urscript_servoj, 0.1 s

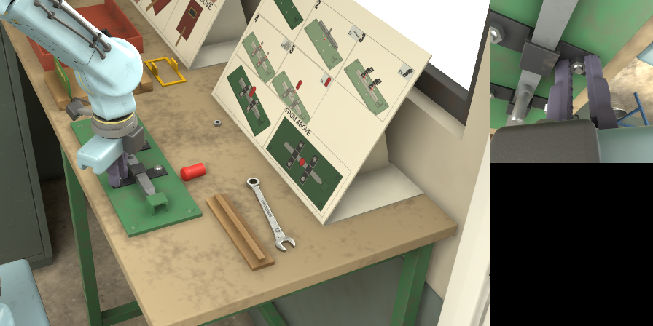R joints -64 12 -36 131 -1 45 60, 349 183 945, 1 1 -100, -77 -63 -1, 12. Torso joints 460. Camera 111 -741 1667, 36 72 -60, 90 -43 2
servoj([-1.1185, 0.2024, -0.6216, 2.2936, -0.0191, 0.7893, 1.0432])
rq_move(213)
set_torso([0.460])

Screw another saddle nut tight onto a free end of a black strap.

servoj([-1.2302, 0.2224, -0.7651, 2.2941, 0.0377, 0.8024, 1.4356])
rq_move(255)
